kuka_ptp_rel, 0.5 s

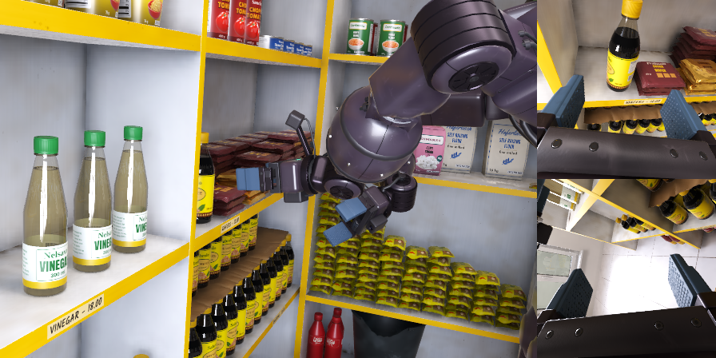R joints 130 40 -112 119 -15 -60 -19, 645 124 712, 61 71 -36, 31 -63 -71, 94. L joints -35 126 53 121 -25 -52 -52, 775 281 821, 96 -20 -18, -20 -98 -1, 94. Torso joints 17. Camera 443 1261 1012, 30 -94 -18, -95 -32 8

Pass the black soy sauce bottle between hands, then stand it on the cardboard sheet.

R: PTP_REL {A1 0.22, A2 -2.40, A3 -5.18, A4 -1.23, A5 -7.92, A6 -1.31, A7 -7.93}
L: PTP_REL {A1 -0.86, A2 6.69, A3 0.43, A4 -10.28, A5 -0.41, A6 3.20, A7 5.34}
